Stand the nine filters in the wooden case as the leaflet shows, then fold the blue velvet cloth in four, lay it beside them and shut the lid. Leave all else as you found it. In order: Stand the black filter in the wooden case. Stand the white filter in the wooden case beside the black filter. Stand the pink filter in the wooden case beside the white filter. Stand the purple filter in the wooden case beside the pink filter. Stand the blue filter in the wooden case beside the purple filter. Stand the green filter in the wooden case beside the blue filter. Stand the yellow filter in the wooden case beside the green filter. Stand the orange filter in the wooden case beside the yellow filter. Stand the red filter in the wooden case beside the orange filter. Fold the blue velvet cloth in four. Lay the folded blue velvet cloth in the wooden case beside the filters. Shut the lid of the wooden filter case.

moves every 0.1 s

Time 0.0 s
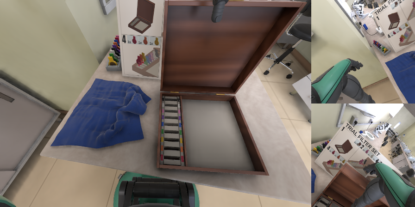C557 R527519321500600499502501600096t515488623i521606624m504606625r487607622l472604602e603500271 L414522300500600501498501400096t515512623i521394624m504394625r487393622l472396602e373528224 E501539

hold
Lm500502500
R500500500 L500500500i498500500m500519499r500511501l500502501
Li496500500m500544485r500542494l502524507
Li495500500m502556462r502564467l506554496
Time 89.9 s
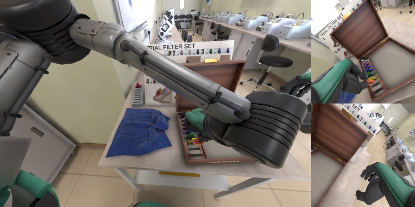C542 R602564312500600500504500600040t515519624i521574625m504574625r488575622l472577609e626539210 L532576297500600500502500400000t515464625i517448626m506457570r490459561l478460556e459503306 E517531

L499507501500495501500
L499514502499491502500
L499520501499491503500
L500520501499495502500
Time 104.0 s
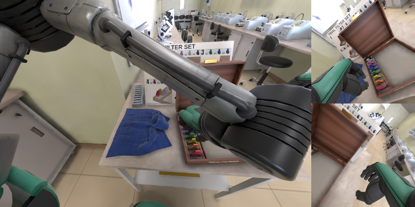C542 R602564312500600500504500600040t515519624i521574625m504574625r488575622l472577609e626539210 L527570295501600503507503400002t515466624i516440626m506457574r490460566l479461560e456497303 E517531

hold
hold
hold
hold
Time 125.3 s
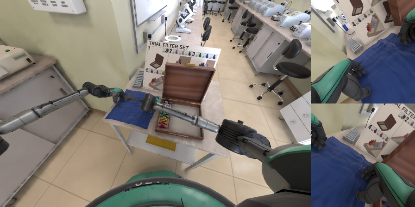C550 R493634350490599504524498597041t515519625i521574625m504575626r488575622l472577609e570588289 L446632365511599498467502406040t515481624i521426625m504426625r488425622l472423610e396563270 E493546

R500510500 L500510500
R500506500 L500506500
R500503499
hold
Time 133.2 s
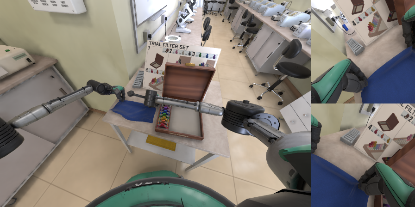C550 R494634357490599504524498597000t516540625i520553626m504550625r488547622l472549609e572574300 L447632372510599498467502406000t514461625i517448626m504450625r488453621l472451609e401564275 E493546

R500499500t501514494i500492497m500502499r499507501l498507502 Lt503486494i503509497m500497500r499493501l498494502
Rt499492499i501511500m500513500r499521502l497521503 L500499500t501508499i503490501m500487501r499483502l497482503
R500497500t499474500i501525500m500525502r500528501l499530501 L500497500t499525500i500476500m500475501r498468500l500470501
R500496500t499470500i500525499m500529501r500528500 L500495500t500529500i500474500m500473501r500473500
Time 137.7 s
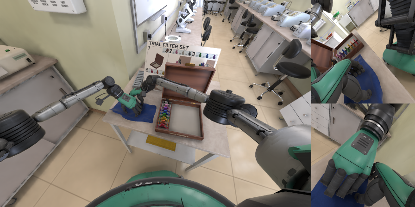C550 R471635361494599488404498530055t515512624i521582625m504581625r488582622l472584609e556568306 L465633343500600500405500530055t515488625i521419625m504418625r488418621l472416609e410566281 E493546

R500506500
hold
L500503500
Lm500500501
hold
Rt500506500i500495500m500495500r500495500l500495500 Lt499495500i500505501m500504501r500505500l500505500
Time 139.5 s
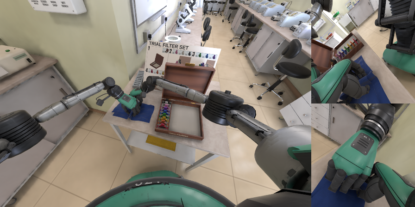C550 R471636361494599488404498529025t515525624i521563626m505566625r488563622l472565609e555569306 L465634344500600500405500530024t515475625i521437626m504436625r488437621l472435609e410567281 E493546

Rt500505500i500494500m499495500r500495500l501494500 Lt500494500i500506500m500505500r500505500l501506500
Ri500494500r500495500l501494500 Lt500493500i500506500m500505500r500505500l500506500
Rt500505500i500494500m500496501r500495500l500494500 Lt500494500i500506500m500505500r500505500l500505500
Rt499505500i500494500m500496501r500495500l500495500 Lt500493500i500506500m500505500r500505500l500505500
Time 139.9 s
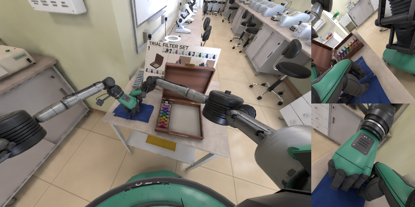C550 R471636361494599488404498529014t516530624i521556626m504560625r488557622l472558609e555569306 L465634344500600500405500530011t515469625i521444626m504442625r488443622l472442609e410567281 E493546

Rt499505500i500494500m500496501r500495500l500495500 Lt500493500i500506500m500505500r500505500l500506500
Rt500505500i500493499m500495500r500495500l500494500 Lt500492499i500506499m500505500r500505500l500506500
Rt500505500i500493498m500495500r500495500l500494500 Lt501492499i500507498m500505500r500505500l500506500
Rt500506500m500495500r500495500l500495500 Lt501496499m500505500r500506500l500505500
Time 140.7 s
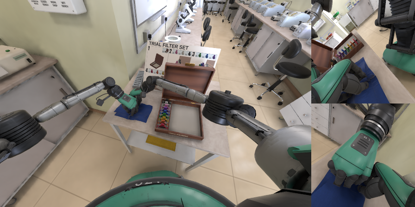C550 R470636361494599488404498530002t515534625i521553626m504549625r488547622l472549609e555569306 L466633344500600500405500530002t514466625i521449626m504450626r487452622l472451610e410567281 E493546

Rt501513497i499493498m501499499 Lt503472490i499512495m500504496
Rt501521493i499489495m501498498 L499503499t503472490i499513495m500506497
Rt502526490i499485494m501495497
R501501501 L499502499
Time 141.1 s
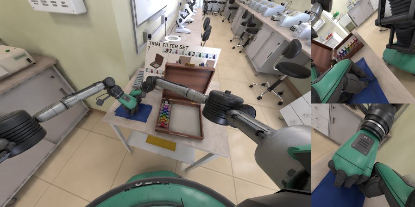C550 R471636361494599488404498530000t516537624i522553626m505550625r488547622l472549609e555569306 L466633344500600500405500530000t514463625i523449626m503449626r487451622l472451610e410567281 E493546

R501499501 L499500499t503473490m501507497
R501493501 L499494499i497513495
R501486500 L499487500m501508496
R501478500 L499479500t503473489i496514494
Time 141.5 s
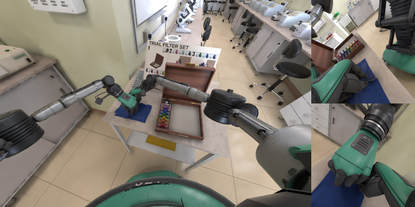C550 R471632360494599488405498530000t516538625i523552626m505551625r488547622l472549609e557568306 L466630343500600500405500530000t514463625i524450626m503449626r487452622l472451610e409566281 E493546

R501474500e509487506 L500475500
R501475500 L500475500r500501500
R500480500 L500480500
R500487499 L500487500
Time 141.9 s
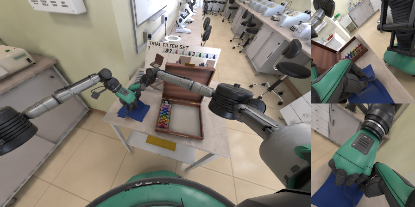C550 R471623361494599488405498530000t516538625i523552626m505551625r488547622l472549609e560564308 L465621343500600500405500530000t513462625i520448626m503449626r487453622l472451610e407563281 E493546

hold
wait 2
L500500499
hold
R500495500 L500496500
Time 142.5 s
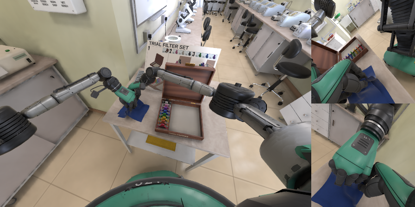C550 R471623360494599488405498530000t516538625i523552626m505551625r488547622l472549609e560563308 L465621343500600500405500530000t513462625i520448626m503449626r487453622l472451610e406562281 E493546

R500488500 L500488500500499500500
R500478500501498500500 L500476500501498500500e491489499
R500468499502497500500 L500464500502497500500e487484497
R500459499502496500500 L501454500503496499500e486482497
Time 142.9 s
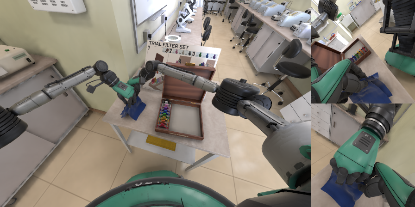C550 R471613360495599489404498527000t516538625i523552626m505551625r488547622l472549609e562560309 L466610343500600502404500527000t513462625i520448626m503449626r487453622l472451610e404558280 E493546

R502451499503496500500 L503446499503495499500e488481497
R506449498503495500500 L509446498503494499500e490482498
R512449497504494499500 L518449497504492499500e493482500
R522457496504492499500 L530460495505491499500
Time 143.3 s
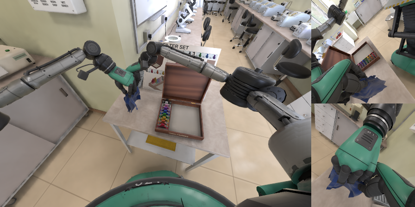C550 R474593360496600494402497520000t516538624i523552626m505551625r488547622l472549609e566552311 L471589342501600507402500518000t513462625i520448626m503449626r487452622l472451610e400551280 E493546

R532467495505491499500 L541471494505491499500
R541479494505490499500 L548484492505492499500
R546489493505491499500e538496490 L550491492505492499500
R545495493505492499500e537497488 L548496492505492499500
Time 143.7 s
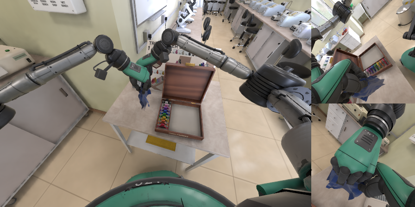C550 R490585358497600501400497508000t516538624i523552626m505551625r488547622l472549609e579549309 L489583340501599514400500506000t513462625i520448626m503449626r487453622l472451610e402549283 E493546

R541499493504492499500 L545499492505493499500
R534501494503493499500 L538501493504495499500
R525502496502495500500 L528501495503496499500
R515501498 L517501497
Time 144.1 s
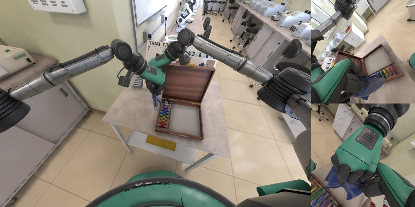C550 R503585356497600505400497499000t516538624i523552626m505551625r488547622l472549609e590549304 L503583338500598519400500499000t513462625i520448626m503449626r487452622l472451610e408549287 E493546

R506501499
R501500500
hold
hold
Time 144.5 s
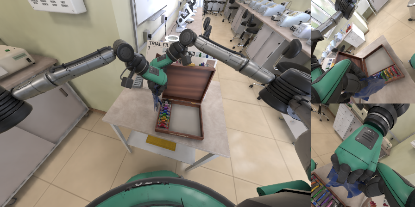C550 R504585356497600505400497499000t516538624i523552626m505551625r488547622l472549609e592549303 L504583338501598519400501499000t513462625i520448626m503449626r487452622l472451610e410549288 E493546

hold
B498496496
B494487489
B489477481
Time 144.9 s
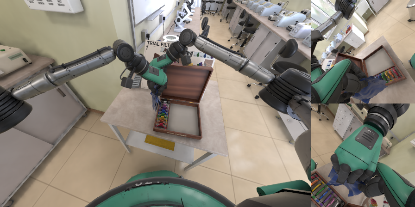C550 R504585356498600505400498499000t516538624i523552626m505551625r488547622l472549609e592549304 L504584338501598519400502499000t513462625i520448626m503449626r487452622l472451610e410549287 E493546

B485468474
B482461468
B479457464
B478456463
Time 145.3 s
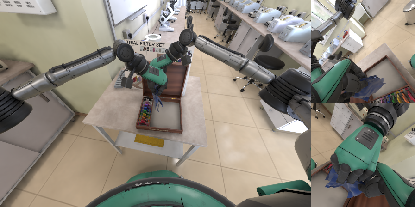C550 R503585356497600505400497499000t516538624i523552626m505551625r488547622l472549609e588549305 L504584338501598519400501499000t513462625i520448626m503449626r487452622l472451610e406549287 E493546

B479458465
B482462468
B485469473
B489477480
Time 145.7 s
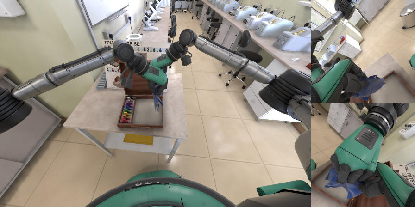C550 R503585356497600505400497499000t516538624i523552626m505551625r488547622l472549609e589549304 L504583338500598519400500499000t513462625i520448626m503449626r487452622l472451610e407549288 E493546

B494487489
hold
hold
hold
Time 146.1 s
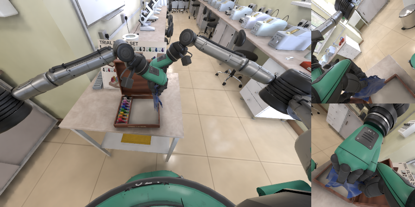C550 R504585356497600505400497499000t516538624i523552626m505551625r488547622l472549609e592549303 L504583338501598519400501499000t513462625i520448626m503449626r487452622l472451610e410549288 E493546

hold
hold
hold
hold
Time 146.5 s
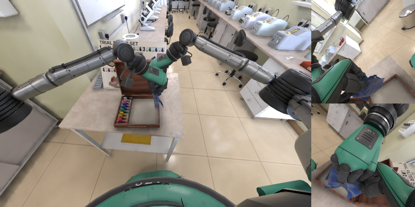C550 R503585356497600505400497499000t516538624i523552626m505551625r488547622l472549609e591549303 L504583338501598519400501499000t513462625i520448626m503449626r487452622l472451610e409549288 E493546

hold
hold
hold
hold
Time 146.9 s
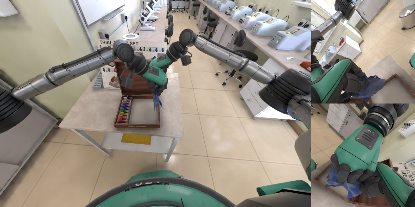C550 R504585356497600505400497499000t516538624i523552626m505551625r488547622l472549609e592549303 L504583338501598519400501499000t513462625i520448626m503449626r487452622l472451610e410549288 E493546

hold
hold
hold
hold
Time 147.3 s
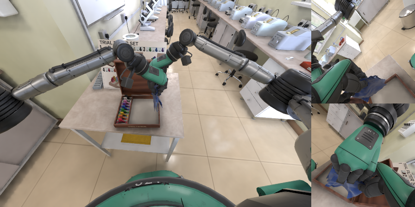C550 R504585356497600505400497499000t516538624i523552626m505551625r488547622l472549609e591549303 L504583338501598519400501499000t513462625i520448626m503449626r487452622l472451610e410549288 E493546

hold
R501508500 L501508500
R503518500 L503518499
R505531499 L505531499
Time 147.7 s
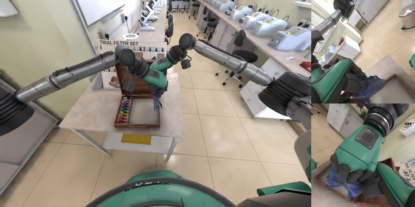C550 R504590356497600505400497499000t516538624i523552626m505551625r488547622l472549609e592550303 L505588338501598519400501499000t513462625i520448626m503449626r487452622l472451610e410551287 E493546

R505539500 L505538500
R502543500 L501543499
R496542500 L495541499501499501500
R485535500501499501500 L484534499501499502500
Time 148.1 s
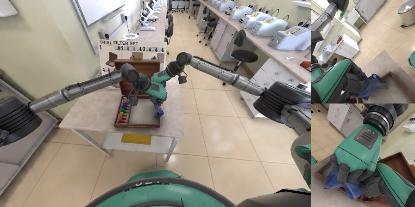C550 R504607356497600505400497499000t516538624i523552626m505551625r488547622l472549609e591557301 L504604338500598519400500499000t513462625i520448626m503449626r487452622l472451610e410558286 E493546

R475527500501499503500e484511505 L474526499500499503500e486504490
R469521500501499504500 L468521499500499504500e483499489
R468518500500499505500 L467519499500499505500
R470518499500499505500 L470518499500499506500
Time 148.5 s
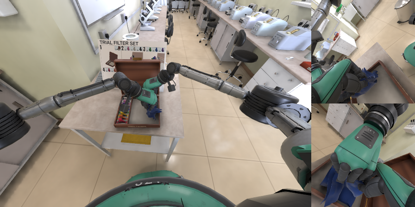C550 R492615356491600505400491497000t516538624i523552626m505551625r488547622l472549609e584562303 L492613338494598519400494497000t513462625i520448626m503449626r487452622l472451610e405559281 E493546

R474519499500499505500 L474519499500499506500
R478521500501499505500 L478520499500499505500
R480522500501500506500 L479521499500499505500
R481523500500500506500 L481522499500499505500
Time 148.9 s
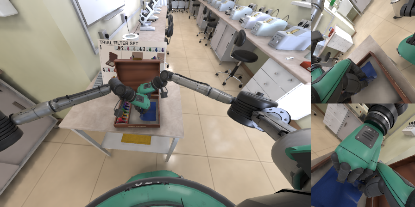C550 R482624355484599505401484496000t516538624i523552626m505551625r488547622l472549609e576567303 L482621337486597519401487496000t513462625i520448626m503449626r487452622l472451610e402560278 E493546

R482522500500499505500 L482522499500499505500
R484519501500499504500 L484520499500499505500
R488516500501499504500 L487516500500499504500
R493510500 L492508500
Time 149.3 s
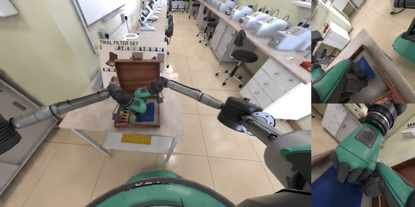C550 R476631355478598504402479495000t516538624i523552626m505551625r488547622l472549609e570573301 L476629337481596518402481495000t513462625i520448626m503449626r487452622l472451610e401562276 E493546

L497503499
Ri496486494 L500500499
hold
hold
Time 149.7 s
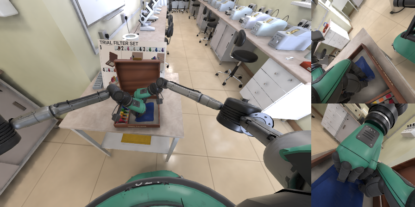C550 R476631355478597505403478495000t515539624i520553626m505550625r488547622l472549609e569573301 L476629337480596519402481495000t513462625i520448626m503449626r487452622l472451610e400562276 E493546

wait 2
Rt502520492i501486495m500496498r499502500l500502500 Lt504476491i500514495m502507497r501500499l500499500
R500499501t501506497i502499498m499507500r499511501l498508501 L500499499t503489495i501503498m501498499r500492500l500494500
R500497501t500486500i501516500m499516500r499523502l498520501 L500498500t502507499i501488500m501485500r499482500l499480501
R500495500t499477500i499522500m500527501r499530501l500528500 L500496500t501515499i499484499m500481499r500479500l500478500
